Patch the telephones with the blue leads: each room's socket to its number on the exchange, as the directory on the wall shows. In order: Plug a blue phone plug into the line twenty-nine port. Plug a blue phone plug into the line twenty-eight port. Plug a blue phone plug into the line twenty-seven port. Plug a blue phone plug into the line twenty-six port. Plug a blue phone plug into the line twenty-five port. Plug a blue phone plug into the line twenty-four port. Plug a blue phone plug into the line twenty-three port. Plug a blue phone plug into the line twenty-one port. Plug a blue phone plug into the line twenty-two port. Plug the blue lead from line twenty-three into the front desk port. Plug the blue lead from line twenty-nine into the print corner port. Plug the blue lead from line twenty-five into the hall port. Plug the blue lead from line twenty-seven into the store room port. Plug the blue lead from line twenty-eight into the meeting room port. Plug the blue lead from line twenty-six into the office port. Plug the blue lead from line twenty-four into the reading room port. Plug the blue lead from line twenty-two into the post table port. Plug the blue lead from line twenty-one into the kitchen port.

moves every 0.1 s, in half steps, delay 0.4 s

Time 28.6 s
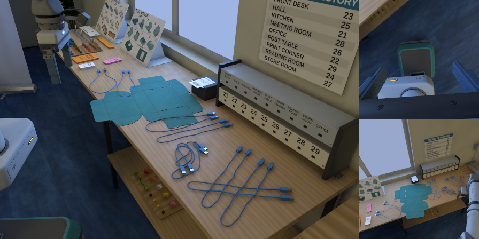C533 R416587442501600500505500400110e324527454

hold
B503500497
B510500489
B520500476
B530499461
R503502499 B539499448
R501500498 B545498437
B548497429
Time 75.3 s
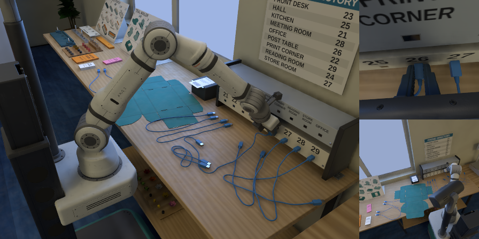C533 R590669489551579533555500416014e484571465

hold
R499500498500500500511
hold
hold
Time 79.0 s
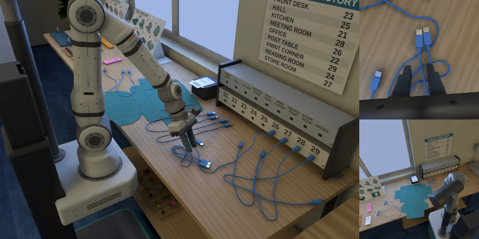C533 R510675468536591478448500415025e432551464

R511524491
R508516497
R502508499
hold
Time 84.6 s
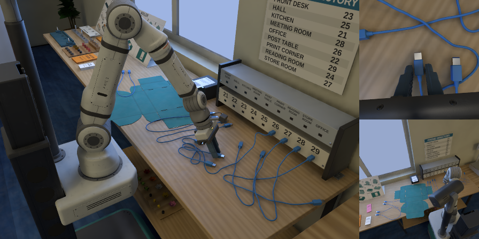C533 R534684471539590483460500408020e458556469

R492472503500498500500
R494452505500490500500
R498438504500478500500
R512438509500470500500
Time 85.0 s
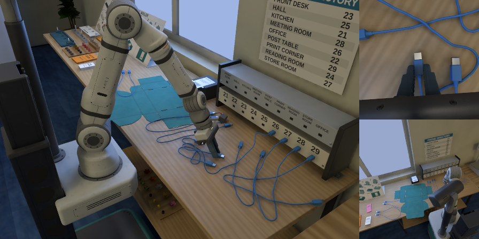C533 R534684471539590483460500408014e457556469

R526452517500466500500
R540474525500466500500
R545490528500464500500
R545498528500464500500
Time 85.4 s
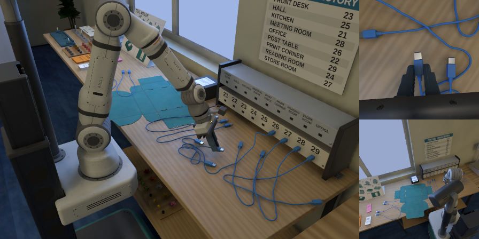C533 R533675472540590486467500405014e449553467

R545502528500464500500
R545504528500464500500
R543504529500464500500
R543504529500464500500
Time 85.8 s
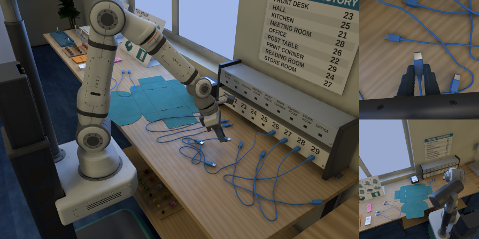C533 R540668476542591496492500400014e448553466

R543506529500464500500
R548506531500464500500
R553504535502464499500
R557504537501468502500
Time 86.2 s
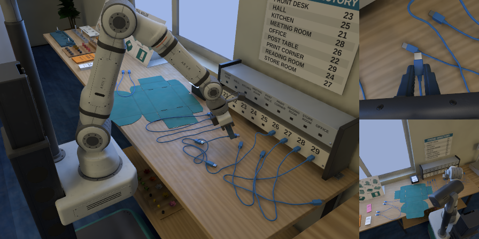C533 R550669482542591507517500402014e456556467

R561504539500472500500
R557502534500480500500
R547498527
R531496517
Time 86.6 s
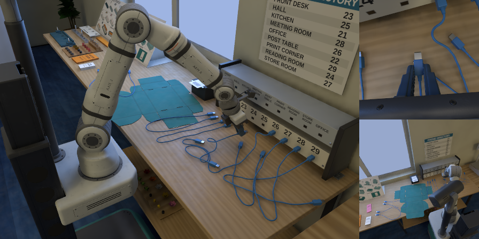C533 R560670489538591518542500409014e466560468

hold
R503498500
hold
hold
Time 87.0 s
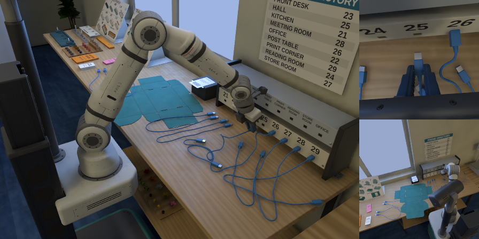C533 R572670496534591523555500416014e476565470

hold
R509498505
R519496511
R521498514
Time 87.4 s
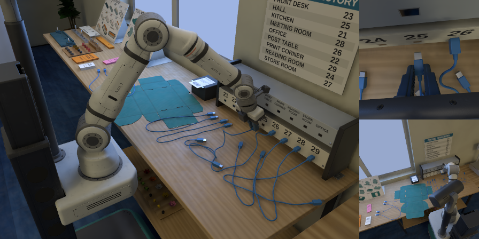C533 R574670497535591523555500416014e477566471

R516500510499500498500
R515500509
R515500509502500499500
R519502511503498498500
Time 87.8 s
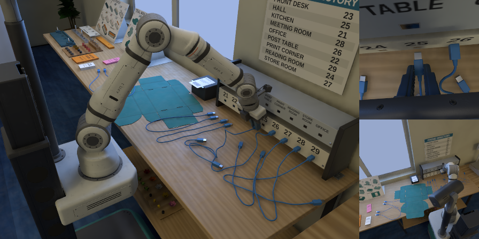C533 R576670499535591523555500416014e478567471

R521504514
R522506516502500496500
R525506516502502493500
R521506514
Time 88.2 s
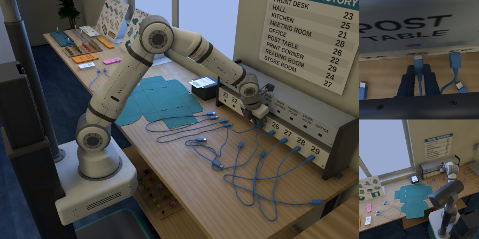C533 R579670500535591523555500416014e480568472

hold
R516504510502498496500
R509502505500498497500
R504500502500498500500
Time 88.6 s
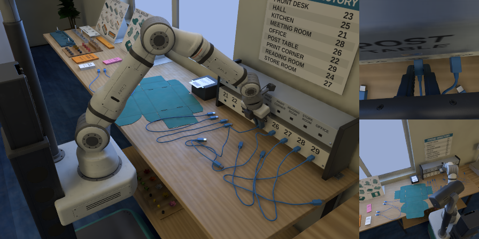C533 R580670501536591523555500416014e482570473

R499498498498500501500
R496498498
hold
hold
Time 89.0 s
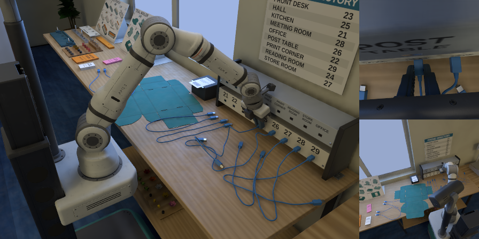C533 R580670501535591523555500416014e481569473

hold
hold
hold
hold
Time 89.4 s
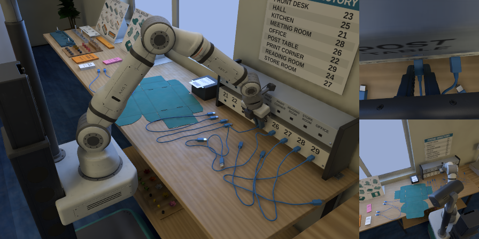C533 R580670501535591522555499416014e481569473

hold
hold
R496498498500498500511
hold
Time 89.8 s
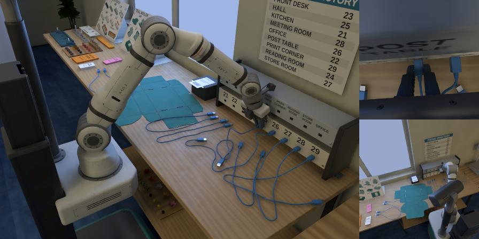C533 R580670501535591522555499416014e481569473

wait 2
R497496500
R486480498
R470468501500502500500
R443470514500506500500
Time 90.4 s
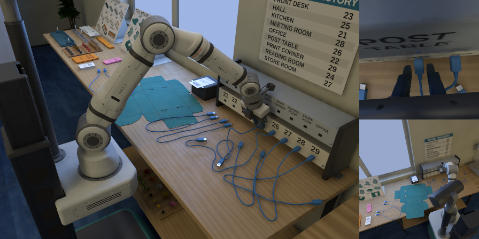C533 R580669501535591523555499417025e481569473

R422480531500510500500
R411490542500514500500
R408496544501516502500
R408500544501518502500
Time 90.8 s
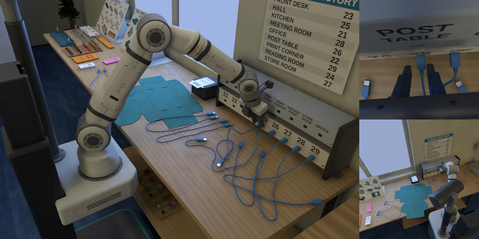C533 R577666501535591522555499416025e477566472

R413506545500516500500
R433528545500510500500
R461548541500506500500
R490556526
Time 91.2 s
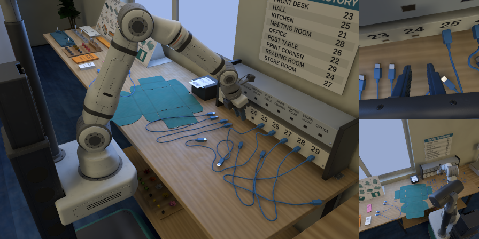C533 R559663509537591519547500412025e463559474

R508544514
R510524503501500502500
R503508500
R500500500
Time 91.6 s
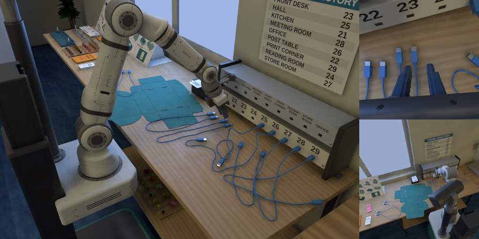C533 R545667517539591516539500408025e457557478

hold
hold
R500500500
R505510503
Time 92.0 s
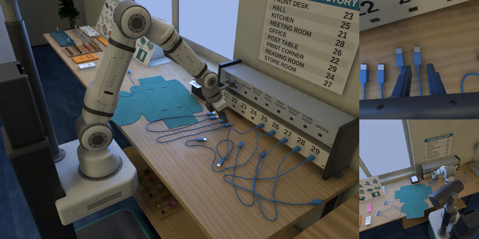C533 R546675520539591516538500408025e461559480

R511520507
R513530507502498499500
R513532507
R512528506
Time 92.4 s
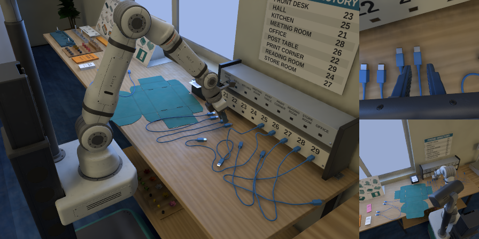C533 R546675520539591516539500408025e462560480

R509520505
R504510502
hold
hold
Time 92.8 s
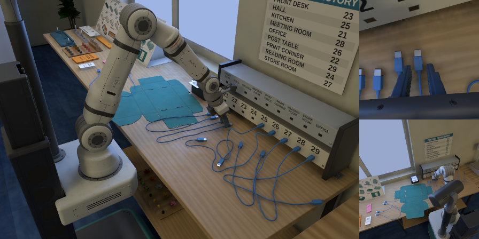C533 R549681521539590517539501408025e467562482

R500500500499500498475
hold
hold
hold
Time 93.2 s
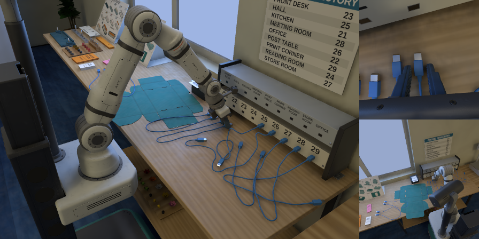C533 R550683522539590517539501408025e469564484

hold
hold
R497496500
R493482498
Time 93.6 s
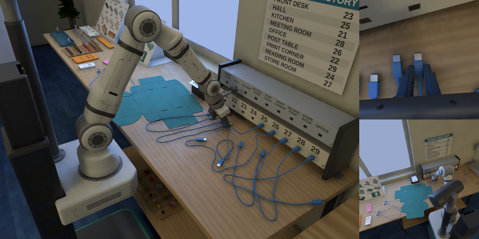C533 R550683522540590517539500408014e469564484

R491464495500498500500
R495442494501494502500
R507430489500488503500
R528448468498482501500
R548476445500480500500
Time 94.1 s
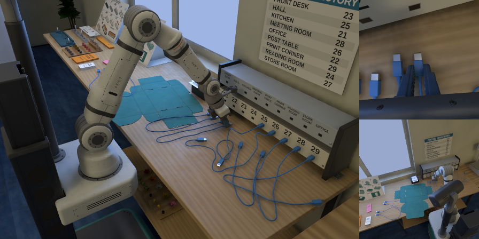C533 R549683522540590517539500408014e468563483

R558498441501484502500
R558504454500488500500
R551504480
R540500502
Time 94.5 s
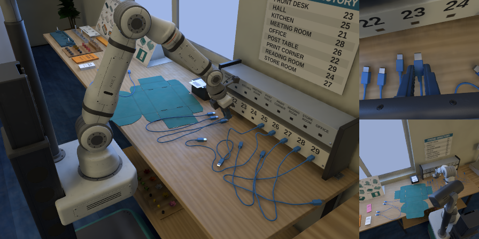C533 R551670518537591520547500412014e462559478

R522498508
hold
hold
hold
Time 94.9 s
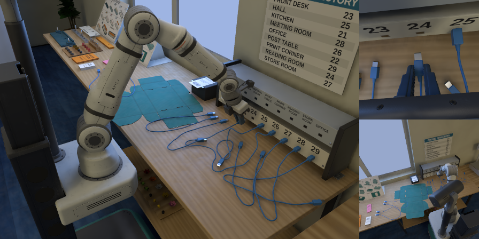C533 R563670509535591523555501416014e470563475

R500500500
R503500500
R512498506
R521498511
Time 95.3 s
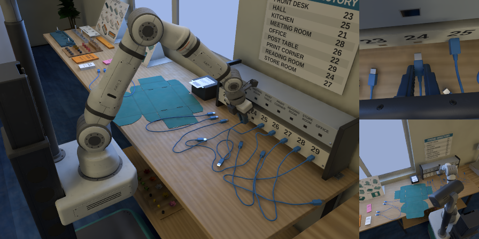C533 R565670510535591523555500416014e472564475

R521498511
R516500510
R516498510
R516500510500500497500
R518502514502500496500
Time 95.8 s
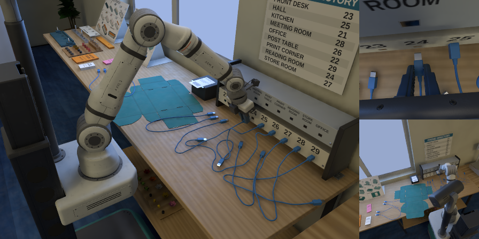C533 R568670511535591523555500416014e473565476

R521504514
R524506517503500495500
R524508517
R522508516503500495500
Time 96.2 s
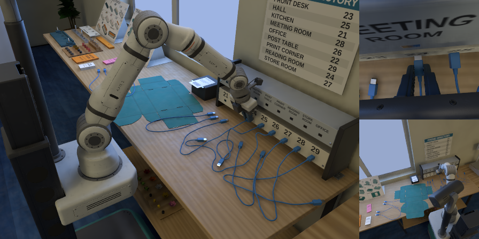C533 R570669513535591523555500416014e476566477

hold
R517506512502500496500
R511504507500500497500
R504500502500500500500
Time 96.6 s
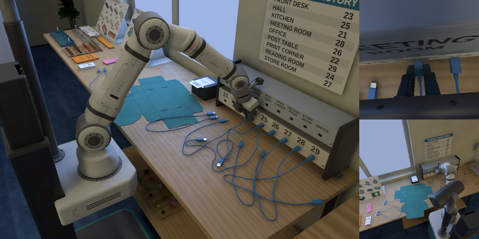C533 R572670514536590523555500416014e477567478

R499498498
R497498500500500500500
hold
hold
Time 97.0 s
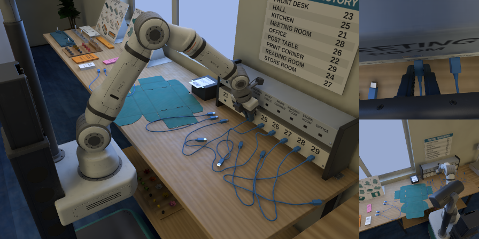C533 R572670514536591523555500416014e477567478

R499498498500500500511
hold
hold
hold
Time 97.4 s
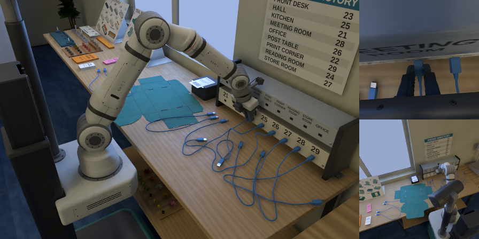C533 R572669514535591523554500416014e476567478

R497498500
R487484500
R473470501
R449468510500504500500
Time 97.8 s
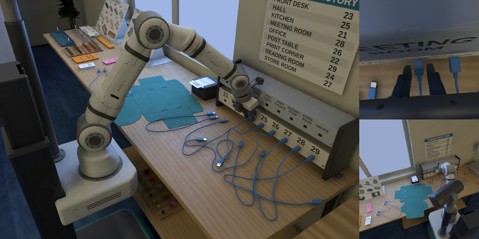C533 R572669514535591523554500416025e476567478

R430478524500508500500
R416488535500514500500
R412496541500518500500
R411498542500520500500
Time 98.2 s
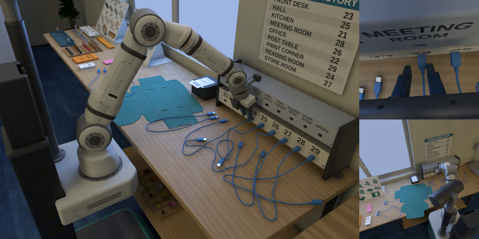C533 R569666514535591523554500416025e473565477

R412500544500518500500
R412500544501518502500
R418506541501516502500
R440528540501512502500
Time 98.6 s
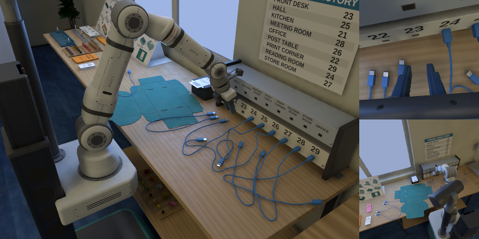C533 R550663521538591519545500411025e460559478

R466550534
R493556523498504501500
R507544512
R508524504
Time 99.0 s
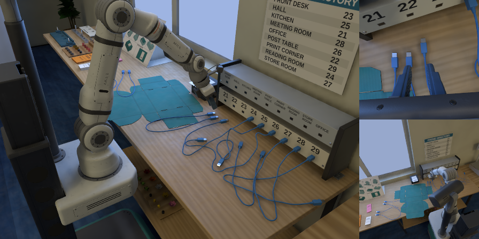C533 R533664530540590514534500406025e449555479

hold
hold
hold
R505512503
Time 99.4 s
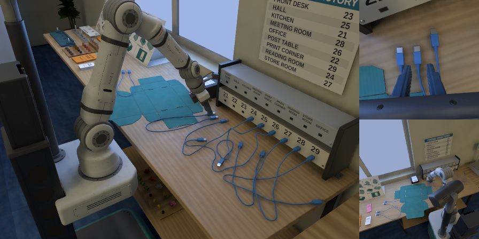C533 R531674535540591513531499405025e454558485

R511522507
R515532509
R513532507502500499500
R512528506
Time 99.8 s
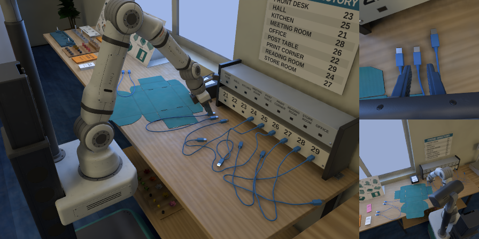C533 R531675535540591513531500405025e455558486

R510522503
R506512501
hold
hold
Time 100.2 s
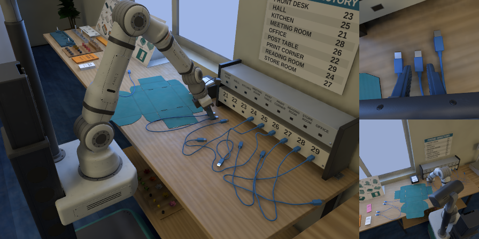C533 R534681536540591513531500405025e459561489

hold
R500500500500500500475
hold
hold
hold
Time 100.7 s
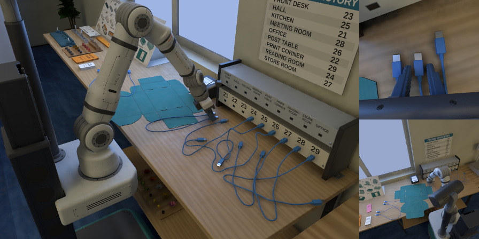C533 R535684537541590513531500405025e462562491

hold
hold
R497496500
R494482499
R490466497
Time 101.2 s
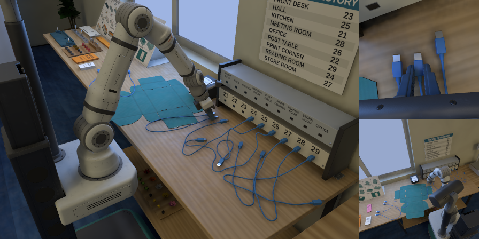C533 R535684537541590513531500405014e462562491

R493448495500494500500
R502436493500488500500
R526444475500482500500
R548464457500478503500
R562490443500476503500
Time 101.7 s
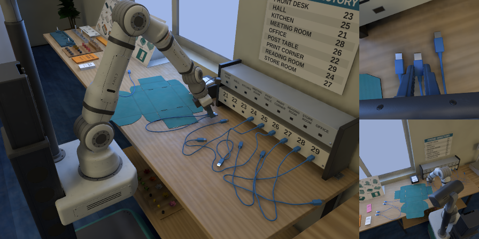C533 R534679536541590514532500405014e459561489

R565506444500476500500
R563510453499482498500
R559506469499488498500
R548502490
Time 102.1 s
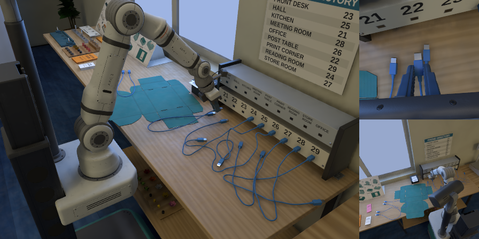C533 R541669530537591519544501410014e456558482

R537500504
R519498508
hold
hold
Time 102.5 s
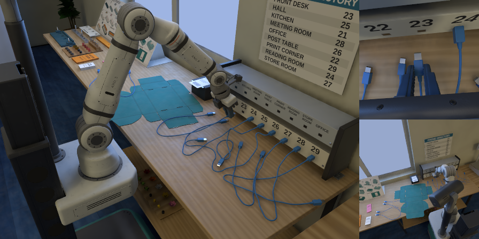C533 R554670521535591523555500416014e464561479

R500498500
R503498500
R512496506
R521496511
